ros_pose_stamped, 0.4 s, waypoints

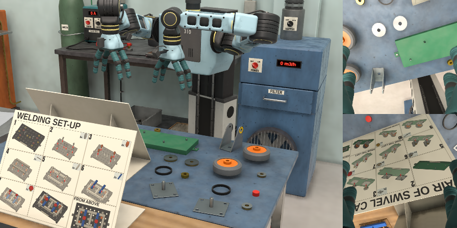R 549 58 1134, 0 0 -100, 0 100 0, 112, tips 19 -66 131, 19 66 131, -19 66 131, -19 -66 131. L 402 204 1098, -1 -1 -100, 0 -100 1, 112, tips 19 66 131, 19 -66 131, -19 -66 131, -19 66 131. Base. Camera 1513 1209 1495, -70 -63 -33, -67 74 1
right_pose: {position: {x: 0.5486, y: 0.0579, z: 1.1337}, orientation: {x: 0.000, y: -1.000, z: 0.002, w: 0.001}}
right_gripper: {position: 0.1117}
right_thumb: {thumb_x: 0.0186, thumb_y: -0.0658, thumb_z: 0.1312}
right_index: {index_x: 0.0186, index_y: 0.0657, index_z: 0.1312}
right_middle: {middle_x: -0.0186, middle_y: 0.0657, middle_z: 0.1312}
right_ring: {ring_x: -0.0186, ring_y: -0.0657, ring_z: 0.1312}
left_pose: {position: {x: 0.4021, y: 0.2039, z: 1.0976}, orientation: {x: 1.000, y: 0.001, z: -0.004, w: 0.003}}
left_gripper: {position: 0.1117}
left_thumb: {thumb_x: 0.0186, thumb_y: 0.0661, thumb_z: 0.1311}
left_index: {index_x: 0.0186, index_y: -0.0661, index_z: 0.1310}
left_middle: {middle_x: -0.0186, middle_y: -0.0661, middle_z: 0.1310}
left_ring: {ring_x: -0.0186, ring_y: 0.0661, ring_z: 0.1310}
base: {forward: 0.0000, left: 0.0000, turn_left: 0.000}

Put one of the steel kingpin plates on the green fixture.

right_pose: {position: {x: 0.5496, y: 0.0565, z: 1.1338}, orientation: {x: 0.000, y: -1.000, z: 0.002, w: 0.001}}
left_pose: {position: {x: 0.4023, y: 0.2023, z: 1.0978}, orientation: {x: 1.000, y: 0.000, z: -0.004, w: 0.002}}
base: {forward: 0.0055, left: 0.0573, turn_left: -0.034}
